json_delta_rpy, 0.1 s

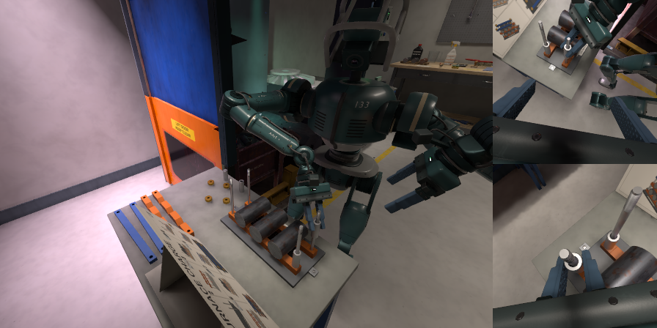R 433 80 864, 41 49 -77, 76 -65 -1, 22. L 382 225 1027, 7 -55 -83, -99 -13 0, 110. Base. Camera 925 210 1369, -67 -53 -52, -61 79 -2

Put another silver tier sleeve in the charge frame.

{"right": {"position": {"x": 0.1, "y": 0.3, "z": -16.7}, "grip": 0.00}}
